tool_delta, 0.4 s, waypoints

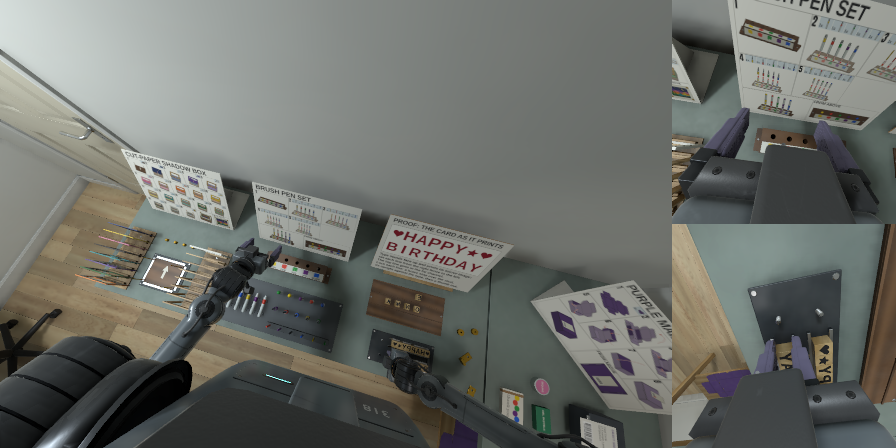R 208 974 -218, -1 100 0, 26 0 96, 23. L -250 776 173, 18 74 65, 96 0 -26, 94. Base. Camera 1005, 0 95 31, 100 0 0

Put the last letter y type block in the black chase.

R498500500500500500515 L500500500 B500500500
